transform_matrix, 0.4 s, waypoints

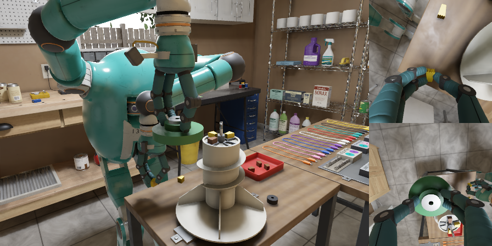R 624 -167 334, -1 0 -100, -100 0 1, 39, tips 0 -29 145, 12 27 146, -12 29 146. L 378 -103 80, 0 0 -100, 88 48 0, 10, tips 0 13 145, 12 -16 146, -12 -13 146. Base. Camera 993 -393 459, -80 53 -29, 56 83 -3
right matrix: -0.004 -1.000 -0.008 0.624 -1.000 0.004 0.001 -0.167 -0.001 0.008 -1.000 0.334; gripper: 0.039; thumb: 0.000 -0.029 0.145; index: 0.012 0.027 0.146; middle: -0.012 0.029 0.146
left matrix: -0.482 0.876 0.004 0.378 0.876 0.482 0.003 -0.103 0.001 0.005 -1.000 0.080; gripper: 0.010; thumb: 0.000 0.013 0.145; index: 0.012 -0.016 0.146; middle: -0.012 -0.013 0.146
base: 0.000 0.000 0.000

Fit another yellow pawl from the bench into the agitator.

right matrix: -0.004 -1.000 -0.008 0.624 -1.000 0.004 0.000 -0.167 0.000 0.008 -1.000 0.334; gripper: 0.024; thumb: 0.000 -0.002 0.135; index: 0.012 0.010 0.141; middle: -0.012 0.006 0.138
left matrix: 0.010 1.000 -0.005 0.428 1.000 -0.010 0.001 -0.075 0.001 -0.005 -1.000 0.171; gripper: 0.000; thumb: 0.000 0.006 0.142; index: 0.012 -0.010 0.144; middle: -0.012 -0.007 0.144
